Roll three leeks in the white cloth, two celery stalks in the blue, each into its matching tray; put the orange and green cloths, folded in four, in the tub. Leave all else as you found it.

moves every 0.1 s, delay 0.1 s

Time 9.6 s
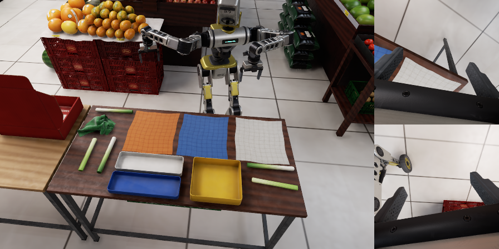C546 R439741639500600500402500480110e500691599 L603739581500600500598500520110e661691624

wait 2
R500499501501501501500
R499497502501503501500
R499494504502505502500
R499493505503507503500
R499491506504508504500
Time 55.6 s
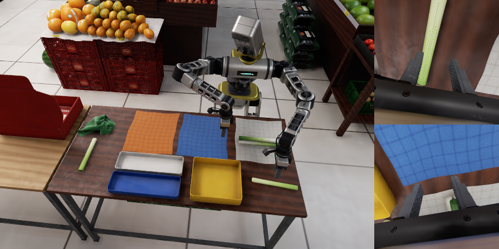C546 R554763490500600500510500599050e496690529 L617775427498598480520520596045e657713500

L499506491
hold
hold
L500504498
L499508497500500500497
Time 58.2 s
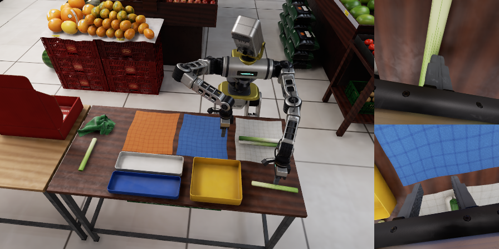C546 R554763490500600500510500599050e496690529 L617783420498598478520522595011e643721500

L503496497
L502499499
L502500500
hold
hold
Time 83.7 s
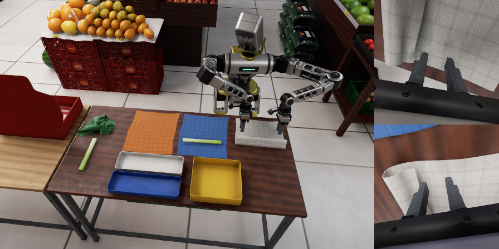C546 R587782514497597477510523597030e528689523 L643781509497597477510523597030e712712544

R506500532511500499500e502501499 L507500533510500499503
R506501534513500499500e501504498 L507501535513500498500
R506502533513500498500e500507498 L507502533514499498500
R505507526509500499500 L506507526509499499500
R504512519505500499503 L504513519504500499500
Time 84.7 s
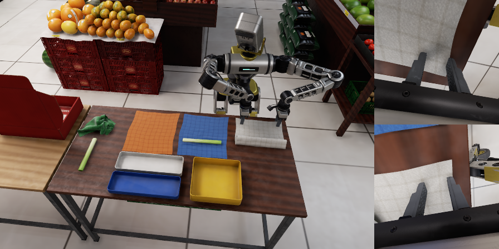C546 R592788536500600500511500599036e532695521 L648788531500600500510500599036e715714549

R500500500
hold
hold
R500501500 L500501500
R500502500 L500502500
R500502500 L500503500
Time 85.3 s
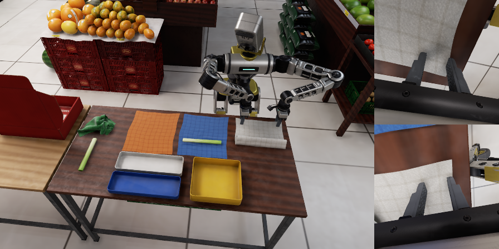C546 R592788536500600500511500599036e532695521 L648788531500600500510500599036e715715549

R500502500 L500503500
R500502499500500500494 L500503499500500500494
R499502498 L500504498
R499502497500500501494 L500503497500500500490
R499503496 L500503496
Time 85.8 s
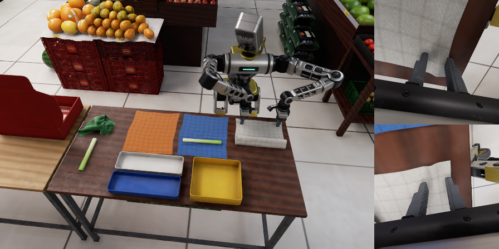C546 R592788536500600500511500599025e532696521 L648788530500600500510500599026e715715548

R499503496500500500493 L500503496500500500492
R499503495 L500503496
R499503496500500500494 L500502496500500500494
R499503496 L500502496
R499503495499500501496 L500503496500500500496
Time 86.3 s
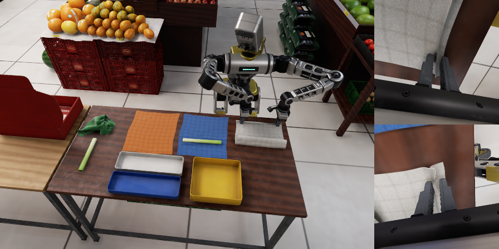C546 R591788534500600501511499599012e531696521 L647788529500600500510500600013e714715548

R499503495 L500503496
R499503496500500500500 L500503496500500500495
R499503495 L500503496
L500503497
hold
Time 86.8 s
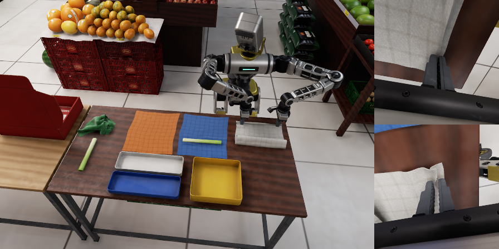C546 R591788532500600500510500599009e531696521 L647788527500600500510500600002e714715547

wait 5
R500501499500500500505
R499502499
R499502498500500500493
R499502498500500501493
hold
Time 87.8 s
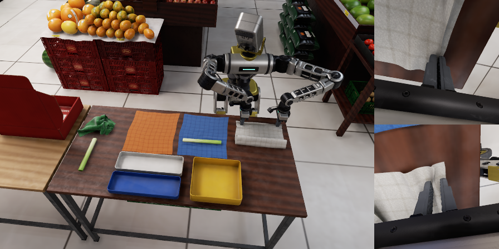C546 R591788532500600500510499599008e530696521 L647788527500600500510500600002e714715547

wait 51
L500502499
R499501499
L500501499
R500500499 L501500499
hold
R500499500 L500500499
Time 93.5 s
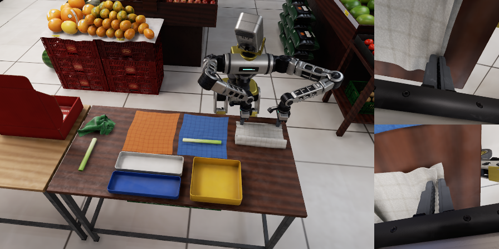C546 R591788532499600501510499599008e531696521 L647788527500600500510500600002e714715547

hold
R500500500
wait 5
R500500501
hold
hold
hold
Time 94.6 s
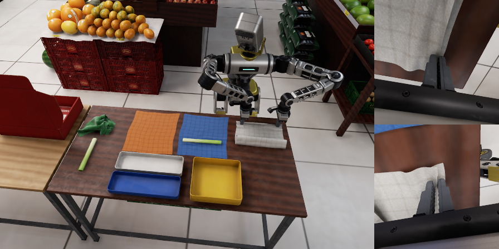C546 R591788532499600500510500599008e531696521 L647788527500600500510500600002e714715547

R500492499499500499500 L499492499
R499483497 L498482497500501499500
R498476495 L498475494
R497472492 L498472491
R497471488 L497471488
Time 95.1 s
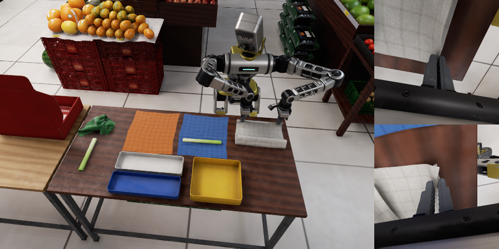C546 R590778530500600499510500599008e526691523 L646778524501600500511500599002e713711547

R498472485 L496472485
R497473482502500500500 L497473482501500500500
R497475480503500500500 L497475480502500500500
R497478478503500500500 L497478478503500500500e489487490
R497480476503500500500 L496480476503500499500
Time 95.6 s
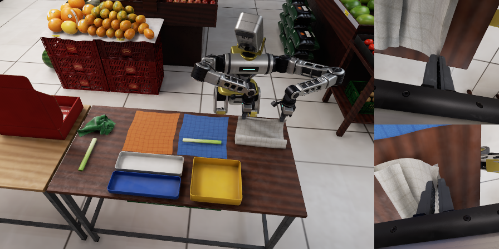C546 R589765521501600502510498599008e521687526 L645765515500600502511498599002e711706544

R496484473503500499500 L496483473503500499500
R496487472504500499500 L496487472504500500500
R496490471504500500500e503502498 L496490471504500500500
R496492470504500500500 L496493470503500499500
R495496469504500500500 L496496469504500499500
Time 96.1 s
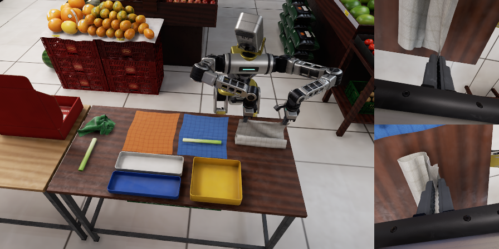C546 R587757506502600510510490599008e520688526 L643757500501600510511490599002e703702536

R496501469504500500500 L495501469504500499500
R496505469503500500500 L496505470504500500500
R496509470504500499500 L496508470504500500500
R496512472505500499500 L496512471504500499500
R496515473505500500500 L496515473504500499500
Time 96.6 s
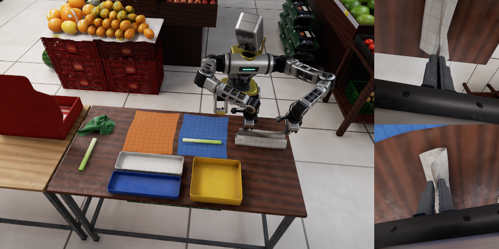C546 R585760488503598520510480598008e527697521 L640760482502598519511480597002e687704525

R496518476505500500500 L497519476505500499500
R497522480505500500500 L497522480505500499500
R497523485504500499500 L497523485504500499500
R498522490503500499500 L498522490504500499500
R499518494502500500500 L499518495
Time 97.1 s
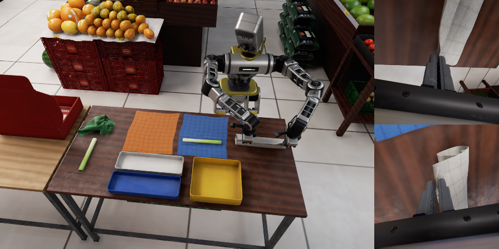C546 R583770478504596528510472595008e535706518 L638770472504596528510472595002e675710519

R499514497502500500500 L499514498502500500500
R499507499 L500507499
hold
L500500500
hold
hold
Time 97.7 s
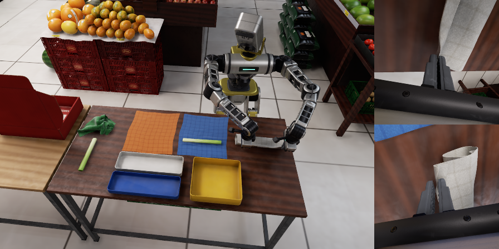C546 R583775477504595530510469595008e538711518 L638775471504595530510469595002e670714518

hold
R500505500499500501500 L500505500499500500500
R500511500498500501500 L500510500498500500500
R501516501496500501500 L500515501496499501500
R501517502495501501500 L500518502495499501500
R500516504494501501500 L501517503494500501500
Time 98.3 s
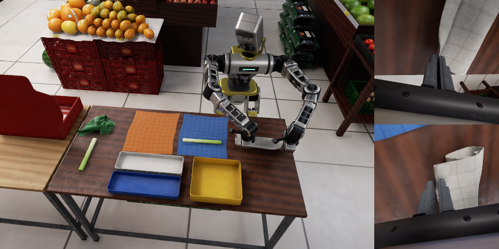C546 R583779477503596527510473596008e537712518 L638779472503596527510473596002e673716518

R500514505494500500500 L500514504494500501500
R500510504495500500500 L500510505495500501500
R501507503496500501500e496495501 L501507504496500500500e510497502
L501503502498500500500
R500501501
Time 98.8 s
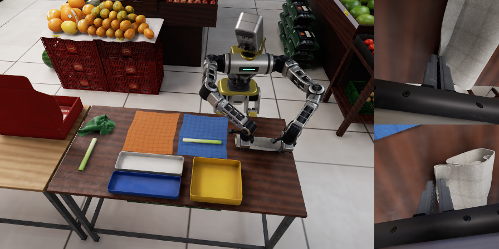C546 R583786479502598518511482598008e533711518 L638786474502598518510482598002e680717520

hold
L500501500
hold
hold
R499501496498500500511 L499501496498500500517
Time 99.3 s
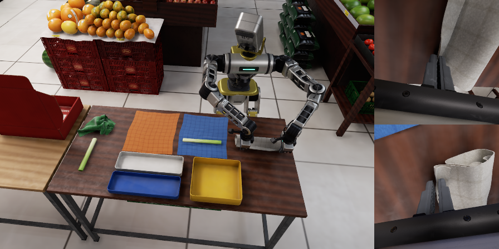C546 R583786480501598517511483598008e533711518 L638786474502598517510483598002e680716521

R499502491496500500516 L498502492496500500522
R498502485493500500500 L497502485493500501500
R498501480491499501504 L496501480491500501504
R498496479491500501500 L496496480491500501500
R499491483492500501506 L497491484492500501505
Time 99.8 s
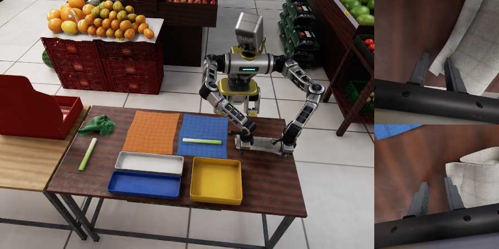C546 R582787474501600508510492599028e533711518 L637787468501600508510492599028e679717520

R500485491495500500500 L498485491495500501500
R501480499498500500504 L499480499498500500505
R500478503 L500478503
R500479505500500500518 L500479504500500500517
R501480507 L500480507
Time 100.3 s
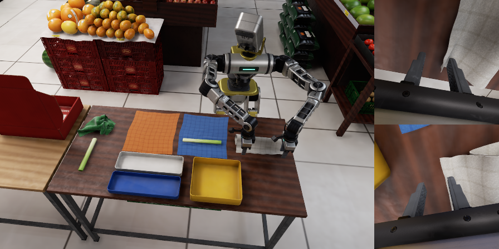C546 R582777470500600500511500599051e531704519 L636777464500600500510500599052e680711521

R501481510500500500517 L501481510500500500517
R502484514 L501484514
R502487516500500500511 L501487517500500500512
R502491516 L501490516
R502493515501500500506 L501493515501500500505
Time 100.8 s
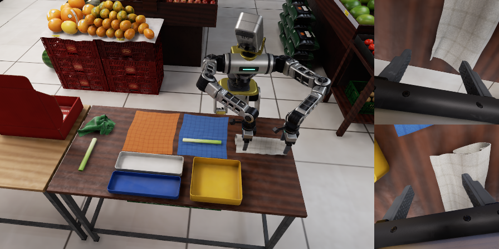C546 R583768477500600499511501599084e527698521 L637768471500600499510501599085e687707524

R501495512 L501496512
R501497509e498493503 L501497509
R501499505500500500500 L501499505
hold
L500500500
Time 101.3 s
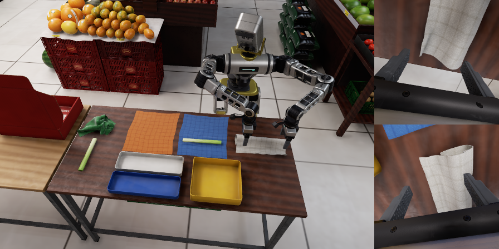C546 R584766482500600500510500599090e526695522 L637766476500600500510500599089e689706526

hold
R501500501 L501500500e501497501
R507500503 L509498499e506497504
R515501506 L519496499e511497507
R523502508 L528494501
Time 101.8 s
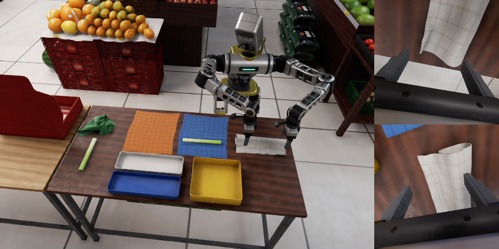C546 R587766483500600500510500599090e528695522 L641766476500600500510500599089e692705527

R528502509 L533491503
R528502509 L535490506
R527503509500500500503 L535490508500500500497
R525505508 L534490510
R523507507 L533489512500500500483
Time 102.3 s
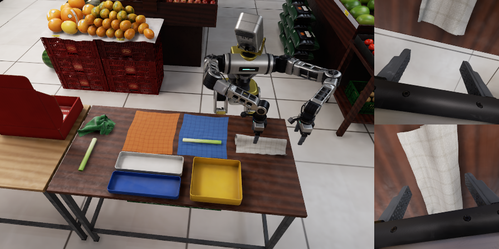C546 R601768488500600500510500599093e539696520 L660760480500600500510500599086e704704537

R521509505 L530488516
R518512504 L528488519500500500481
R514518503 L524489519
R511524503 L518491517
R506527501 L510496510
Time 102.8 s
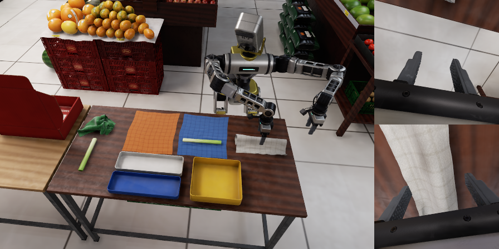C546 R611777490500600500510500599093e548702519 L674754489500600499510501599050e714704549

R502527500 L503499503
R499523500
R499516500
R500508500
hold
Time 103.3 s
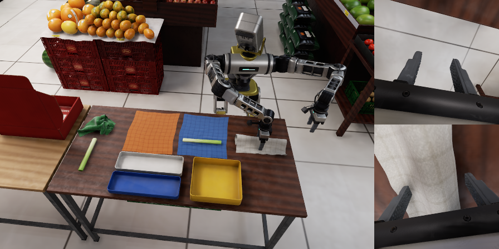C546 R611787490500600500510500599093e549707518 L675754490500600499510501599050e715704550

hold
hold
R500500500500500500486
hold
hold
hold
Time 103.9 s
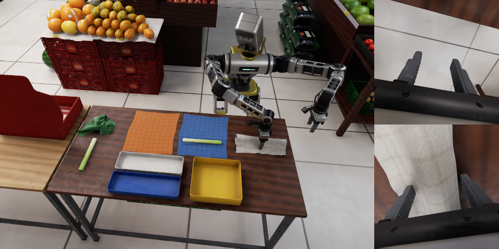C546 R611787490500600500510500599079e549708518 L675754490500600500510500599050e715704550

R500500500500500500488
hold
hold
hold
R500500500500500500490
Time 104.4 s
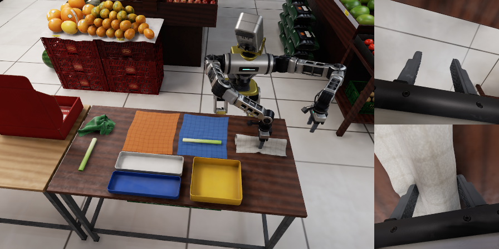C546 R611787490500600500510500599067e549708518 L675754490500600500510500599050e715704550

R500500500500500500490
R500500500500500500497
hold
hold
hold
R500500500500500500490
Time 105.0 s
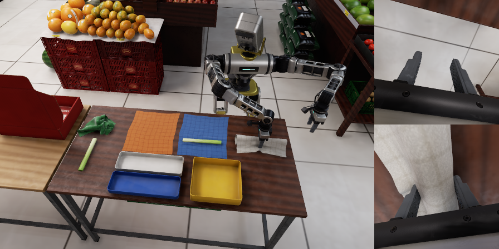C546 R611787490500600500510500599055e549707518 L675754490500600500510500599050e715704550

R500500500500500500490
R500500500500500500490
R500500500500500500490
R499502500500500500490
R500502501500500500490
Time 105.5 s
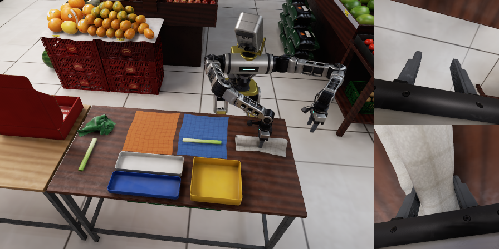C546 R611787490500600500510500599053e549707518 L675754490500600499510501599050e715704550

R500503500500500500490
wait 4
R500500500500500500500
hold
hold
hold
R500501499500500500510
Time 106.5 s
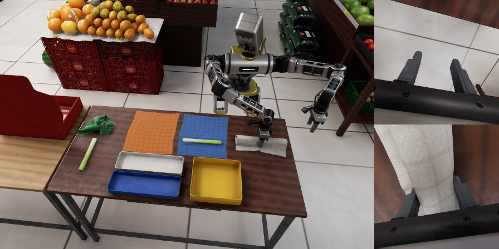C546 R611787490500600499511501599053e549707518 L675754490500600500510500599050e715704550

R500501500500500500507
R500500500
hold
hold
hold
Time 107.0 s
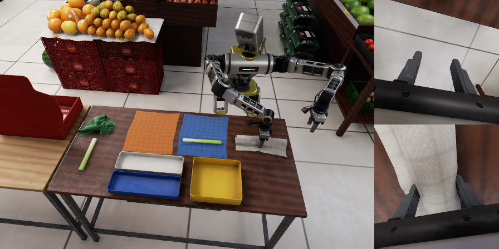C546 R611787490500600499510501599060e549707518 L675754490500600500510500599050e715704550

hold
R500503500
R500506501501500500500
R500506501
R500505500
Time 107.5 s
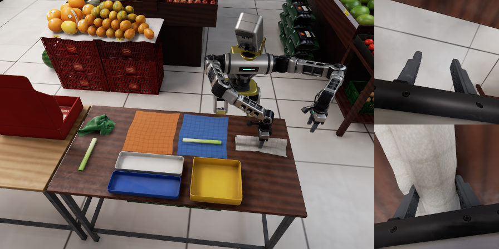C546 R611788490500600500511500599060e549708518 L675754490500600500510500599050e715704550

hold
hold
hold
R499502501500500500460
R499502501500500500490
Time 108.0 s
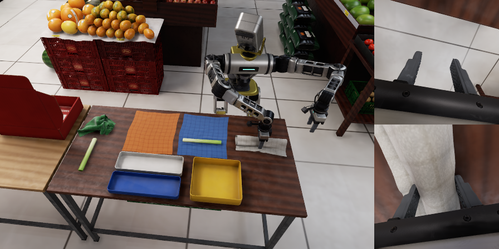C546 R611788490500600500511500599059e549708518 L675754490500600500510500599050e715704550

R500502500500500500490
R500502500500500500490
R500502500501500500490
hold
hold
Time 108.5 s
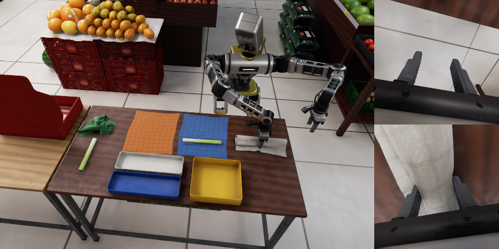C546 R611788490500600500511500599052e549708518 L675754490500600500510500599050e715704550

hold
hold
hold
R500497501
R500491502
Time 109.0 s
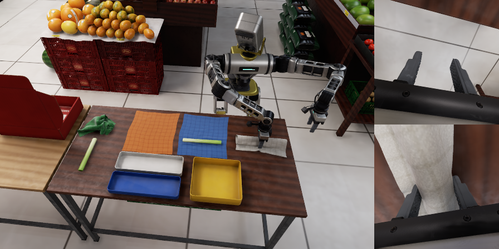C546 R611788490500600500511500599052e549708518 L675754490500600500510500599050e715704550

R500483501
R500479500
R500477500
R500478500500500500490
R499480500500500500490
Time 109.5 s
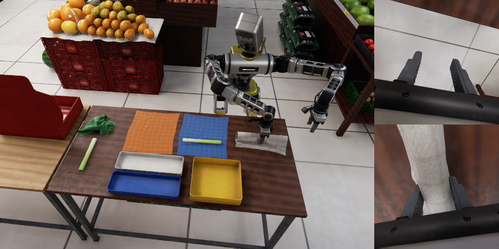C546 R611779490501600500511500599043e548704518 L675754490500600500510500599050e715704550

R498485500500500501490
R499489499500500500467
R500494499
hold
hold
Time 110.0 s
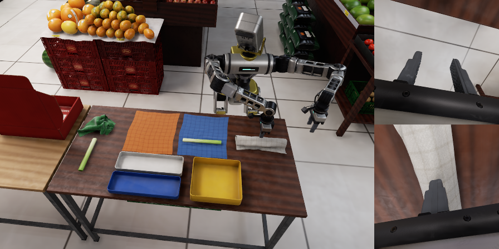C546 R610773490501600500511500599000e547700519 L675754490500600500510500599050e715704550

R490499501500500500516 L492504499500500500508
R479498502500500500540 L483508497500500500522
R470497502500500500540 L474511496
R467498503500500500530 L469515496500500500511
R470499503 L466517496
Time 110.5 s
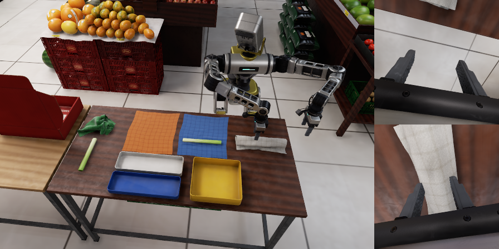C546 R599772491501600500511500599066e535698520 L664759488500600500510500599083e711705544

R476500502500500500511 L465517496500500500505
R481501502 L465516497
R484502502501500501511 L465515499500500500506
R486504502 L464515499e480501482
R488506501500500500512 L466518499500500500506e478502482
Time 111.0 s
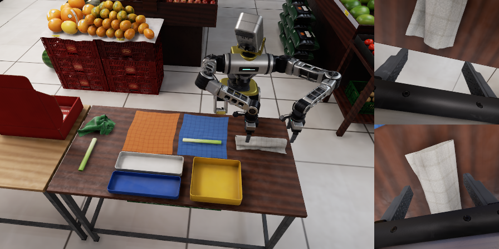C546 R589772492500600500511500599088e527697521 L647767487500600500510500599094e703707535

R491511501 L474524499
R494516501 L483530500
R498522500500500501500 L493531500
R500526500 L498527500499500501500
R500523500 L500521500
